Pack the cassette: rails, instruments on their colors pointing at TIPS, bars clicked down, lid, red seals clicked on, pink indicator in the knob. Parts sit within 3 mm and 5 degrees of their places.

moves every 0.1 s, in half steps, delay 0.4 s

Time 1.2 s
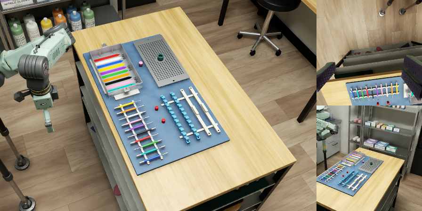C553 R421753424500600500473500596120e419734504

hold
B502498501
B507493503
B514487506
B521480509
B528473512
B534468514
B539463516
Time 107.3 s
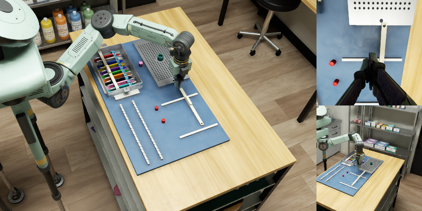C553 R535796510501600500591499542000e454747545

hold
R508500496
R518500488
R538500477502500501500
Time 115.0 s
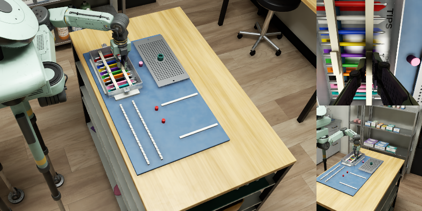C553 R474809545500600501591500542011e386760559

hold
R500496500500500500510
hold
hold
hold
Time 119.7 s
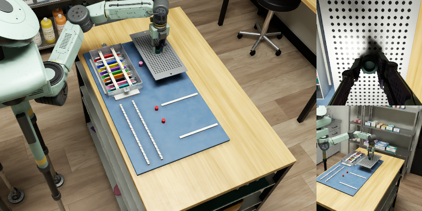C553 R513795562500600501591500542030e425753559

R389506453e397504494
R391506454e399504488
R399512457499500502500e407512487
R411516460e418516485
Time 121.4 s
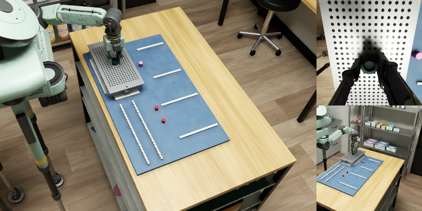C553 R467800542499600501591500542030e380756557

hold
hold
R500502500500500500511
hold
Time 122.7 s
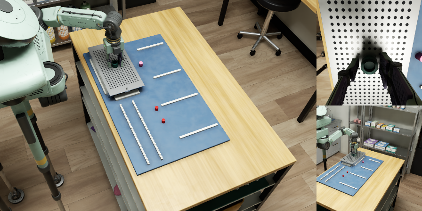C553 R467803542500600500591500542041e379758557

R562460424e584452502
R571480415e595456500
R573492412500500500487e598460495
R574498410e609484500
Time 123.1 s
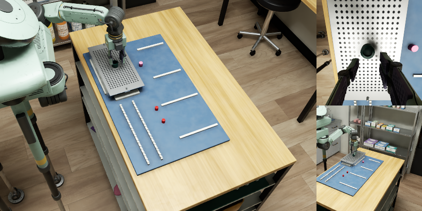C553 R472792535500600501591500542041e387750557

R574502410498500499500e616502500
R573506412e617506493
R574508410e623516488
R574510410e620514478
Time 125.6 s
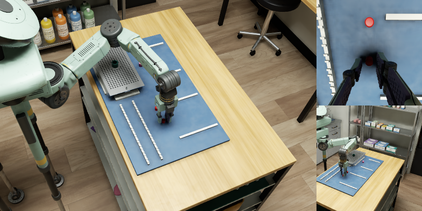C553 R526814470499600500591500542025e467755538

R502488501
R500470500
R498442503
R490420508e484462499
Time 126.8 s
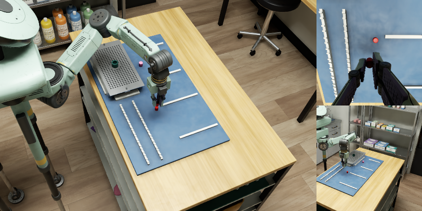C553 R513793481501600500591499542013e452747546

R418512570e396532538
R425516563e405532529
R445520545e429528519
R470518526e454506507
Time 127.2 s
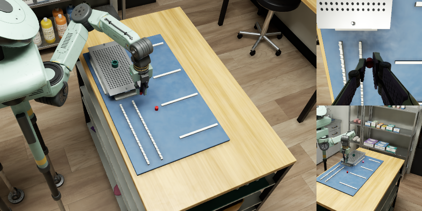C553 R493794498501600500591499542013e430751557

R488514511e476492500
Re489490498
hold
hold
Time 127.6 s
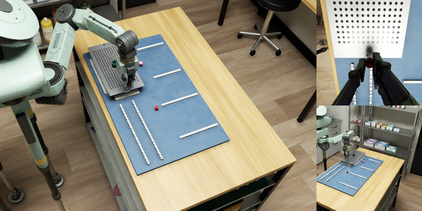C553 R483798506500600500591500542013e415756561

R500504500
R500510500
R500516500
R500518500
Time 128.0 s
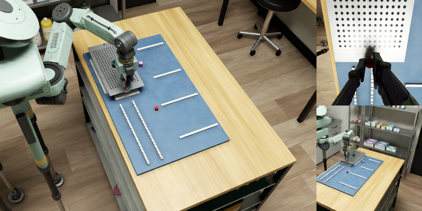C553 R483798506500600500591500542013e413755561

R500516500
R500514500
R500510500
hold
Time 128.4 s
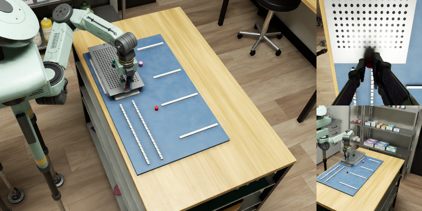C553 R483802506500600500591500542013e413756561

hold
R500508500
R500514500
R500520500
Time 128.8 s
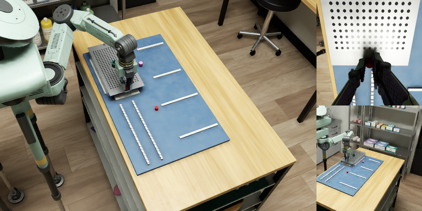C553 R483803506500600500591500542013e413757562

R500524500
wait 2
R501516498
R501510498
R500504500
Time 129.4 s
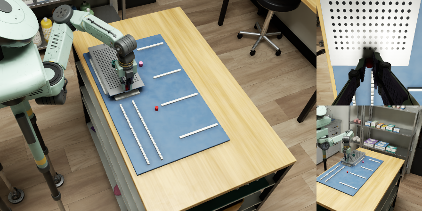C553 R483803506500600500591500542013e413758562

R500498500
hold
R501496498
Re498492499
hold
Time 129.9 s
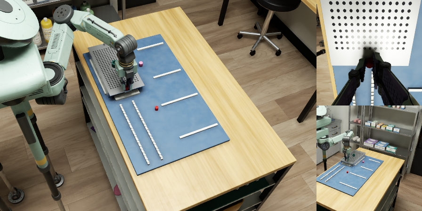C553 R483803506500600500591500542013e414758562

hold
R500496500498500499511
hold
hold
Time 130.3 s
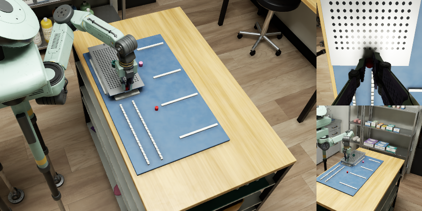C553 R483803506499600500591501542013e413757562

hold
hold
R500502500
hold
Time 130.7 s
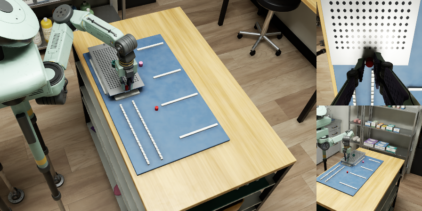C553 R483802506500600500591500542024e413757562

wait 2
R501488498
R505476496500504500500
R521462490500516500500
R541454480500532500500
R563466466502550501500e585484483
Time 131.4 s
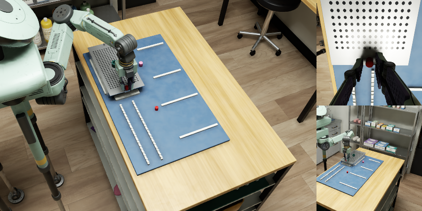C553 R483801506500600499591500542024e413757562

R578484457503562499504e602496478
R586502453500566500500e598488471
R587512451498568499500e589484467
R585528454501568498500e586502467
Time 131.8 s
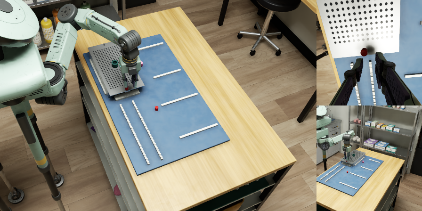C553 R492794501499600500599501517025e424754559

R580542458501562498500e584526470
R564558467498550499500e566540478
R545564477498534499500e542538488
R522554489499518497500
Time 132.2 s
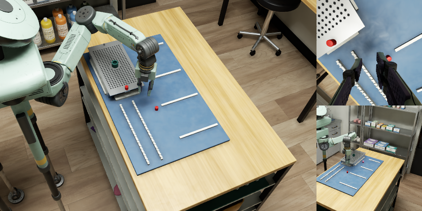C553 R510797491499600501595501469028e444753553

R508536496
R501518498499502497500
hold
R499502502500500500500
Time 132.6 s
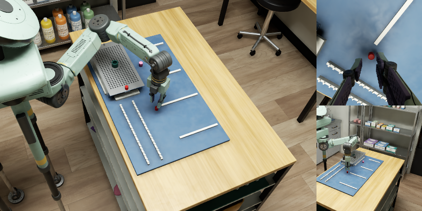C553 R518808487499600500587501450028e454760549

hold
hold
hold
R500508500
R500516500
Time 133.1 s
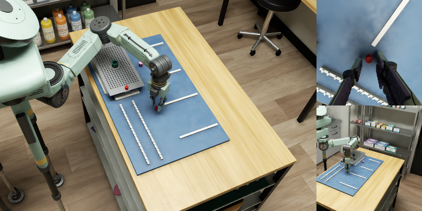C553 R518810487500600500586500449028e454761550

R500522500
R502520501500500500471
R500514500
R501508498
hold
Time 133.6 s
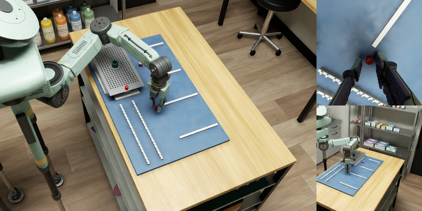C553 R518813487500600500586500449028e454763550

R500502500
hold
hold
R500490500
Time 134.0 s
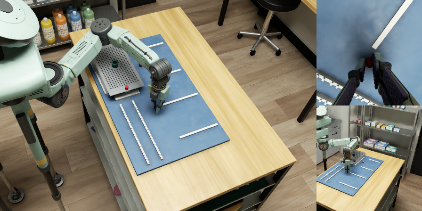C553 R518815487500600500586500449014e455764550

R500474500e497480498
R499444502e497466493
R494422508e492460494
R478416528e471464507
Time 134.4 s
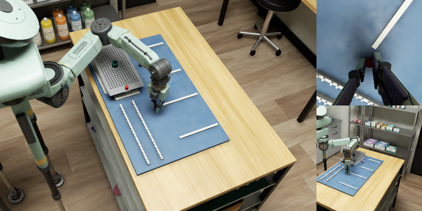C553 R518814487500600500586500449013e454764550

R462428552e446474521
R447454573e417474532
R436480585e398474534
R431496589e390490536
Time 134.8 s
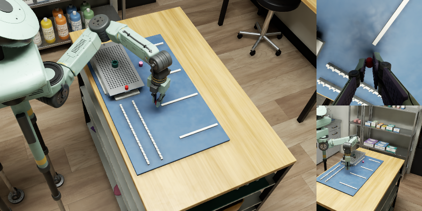C553 R516801489500600500586500449013e452757550

R431500589e398510532
R433502590e395502522
R433500590e390490511
R433500590e393496507
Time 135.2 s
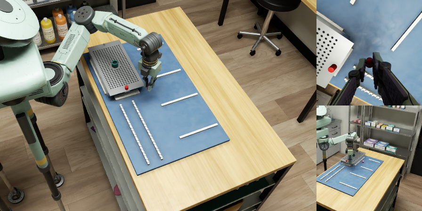C553 R504794506501600500586499449013e432753557

R432500591e400510504
R432502591e398496493
R434502588e404494487
R433502590e411508487
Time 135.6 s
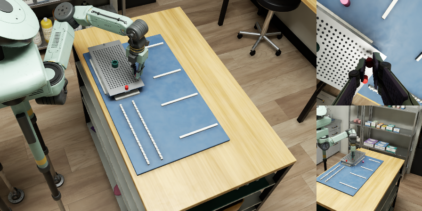C553 R490794524501600500586499449013e410753561

R432502591e415504482
R433504590e421490474
R434502588e429496476
R431506589e440514481
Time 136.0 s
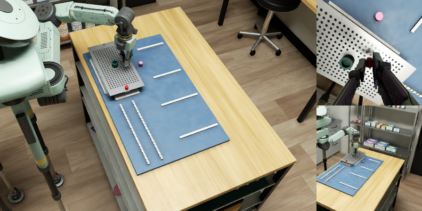C553 R476795543500600500586500449013e390754559

R434506588e445502477
R438508583e455486474
R446508572e462492478
R461510553e476504489
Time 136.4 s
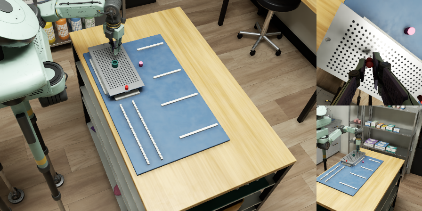C553 R462796561500600500586500449013e375755554

R476510532
R491506513
hold
R500500500
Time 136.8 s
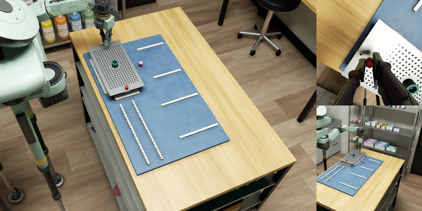C553 R451798576500600500586499449013e366755550

R500500500
hold
R500506500
R502510501
R502514501
R500516500
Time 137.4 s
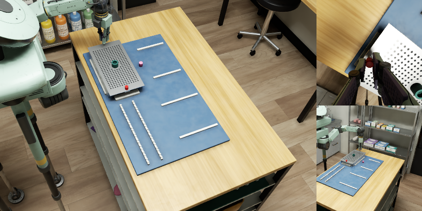C553 R450798578500600500586500449013e366755550

R500516500
R500514500
hold
hold
